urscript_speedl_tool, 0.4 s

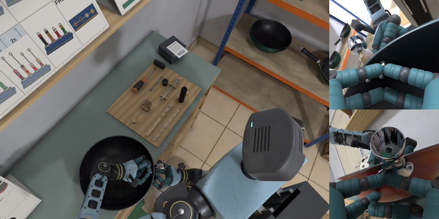R 31 1028 219, -95 -32 -5, -15 32 94, 0, tips 19 -5 108, 19 8 109, -19 -13 100, -19 -13 121. L 26 1024 239, 84 52 19, -27 68 -69, 0, tips 19 6 109, 19 -8 109, -19 -5 108, -19 5 108. Base. Camera 1090, 8 88 46, 100 -9 0

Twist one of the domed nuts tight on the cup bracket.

speedl(in_tool([0.000, 0.000, 0.000, 0.00, 0.00, 0.00]), a=5) # right
rq_move(255) # right
set_thumb([0.000, 0.000, 0.000]) # right
set_index([0.000, 0.000, 0.000]) # right
set_middle([0.000, 0.000, 0.000]) # right
set_ring([0.000, 0.000, 0.000]) # right
speedl(in_tool([0.003, -0.016, 0.000, 0.16, -0.06, 0.69]), a=5) # left
rq_move(254) # left
set_thumb([0.000, -0.003, 0.000]) # left
set_index([0.000, 0.005, -0.003]) # left
set_middle([0.000, 0.006, -0.005]) # left
set_ring([0.000, -0.003, -0.003]) # left
set_base([0.000, 0.000, 0.000])
